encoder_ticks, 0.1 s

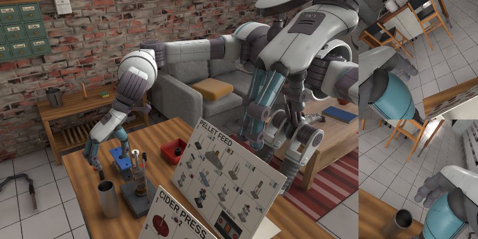R joints 114 21 -87 84 -122 75 -117, 867 50 244, 0 0 -100, 100 6 0, 74, tips 21 11 153, 34 105 154, 9 105 154. L joints 122 67 -53 92 73 -103 28, 678 524 577, 0 0 -100, -98 -19 0, 119, tips 21 14 152, 30 -130 154, 6 -130 154. Torso joints 478. Base. Camera 989 773 793, -40 -76 -51, -87 48 -3
3342,2292,1062,3003,661,2902,713,74,21,11,153,34,105,154,9,105,154,3432,2807,1447,3091,2878,871,2366,119,21,14,152,30,-130,154,6,-130,154,478,0,0,2048

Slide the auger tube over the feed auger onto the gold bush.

3321,2269,1053,2942,643,2860,692,74,22,11,153,34,106,154,9,106,154,3433,2807,1447,3092,2878,871,2367,119,21,14,152,30,-130,154,6,-130,154,477,0,0,2048
